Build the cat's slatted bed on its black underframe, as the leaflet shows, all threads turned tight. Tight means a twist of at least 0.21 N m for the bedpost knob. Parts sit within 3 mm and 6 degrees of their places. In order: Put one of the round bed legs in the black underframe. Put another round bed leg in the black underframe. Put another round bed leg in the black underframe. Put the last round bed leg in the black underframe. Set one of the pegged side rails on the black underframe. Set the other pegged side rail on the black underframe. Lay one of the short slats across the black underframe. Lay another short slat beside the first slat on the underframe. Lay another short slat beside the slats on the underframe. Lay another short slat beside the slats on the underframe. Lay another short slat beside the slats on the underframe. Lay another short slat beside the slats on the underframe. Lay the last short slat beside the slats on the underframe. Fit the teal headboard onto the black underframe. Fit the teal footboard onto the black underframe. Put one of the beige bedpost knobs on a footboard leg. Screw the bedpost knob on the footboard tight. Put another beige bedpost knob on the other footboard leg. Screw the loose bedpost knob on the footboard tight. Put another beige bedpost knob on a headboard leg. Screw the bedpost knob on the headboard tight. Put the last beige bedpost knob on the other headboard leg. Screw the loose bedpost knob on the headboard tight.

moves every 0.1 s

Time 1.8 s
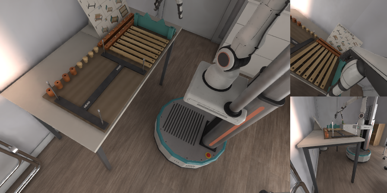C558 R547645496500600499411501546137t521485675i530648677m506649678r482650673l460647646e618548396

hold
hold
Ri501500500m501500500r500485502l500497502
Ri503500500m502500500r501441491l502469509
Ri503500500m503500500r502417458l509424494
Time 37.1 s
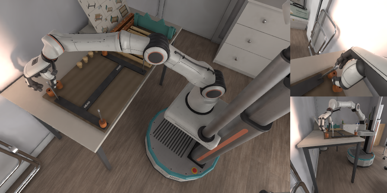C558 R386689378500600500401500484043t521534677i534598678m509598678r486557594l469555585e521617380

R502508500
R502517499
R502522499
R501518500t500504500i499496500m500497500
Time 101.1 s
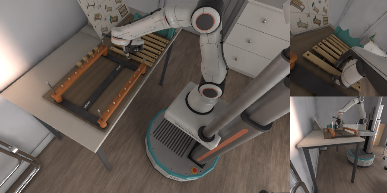C558 R492699457503600505544495589032t521540677i534593678m509593678r486557594l470556584e562582389

R495500488
R495499488
R498497494
R500495499
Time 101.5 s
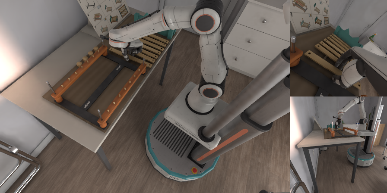C558 R491699453503600505544494589033t521540677i534593678m509593678r486557594l470556584e561582387

R503495504
R504496505
R503498504
hold
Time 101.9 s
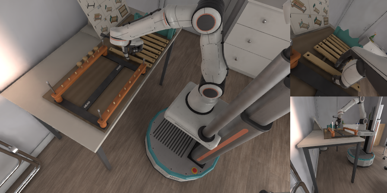C558 R491698454503600505544495589033t521540677i534593678m509593678r486557594l470556584e562582388

hold
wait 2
R501503500
R501506500
R502507500
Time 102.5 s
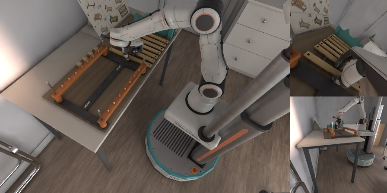C558 R491699455503600505544494589033t521540677i534593678m509593678r486557594l470556584e561582388

R502506500t500504500i500497500m500497500
R501505500t500506500i500494500m500495500
Rm500495500
R501500499t500501500i500497500m500495500
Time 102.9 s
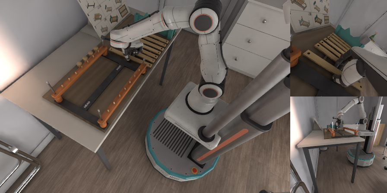C558 R491701455503600505544494589026t521543677i534589679m509590678r486557594l470556584e560582388

Rt501513497i499494498m500495498r500500498l501500499
Rt503526492i498488496m499490495r500500496l501500496
Rt504536486i497484494m499485493r500500496
Rr500500496l501501496
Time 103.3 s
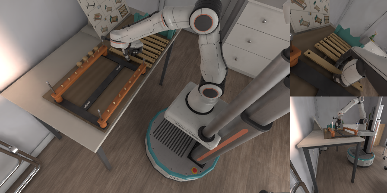C558 R491702454503600505544494589022t522546676i534589678m509589678r486557590l470556581e560582388

Rt504535487i497482494m499484493r500500496l501501496
Rr500500496
Rt503534487r500501496l500501497
R501497500r499501496l500501497
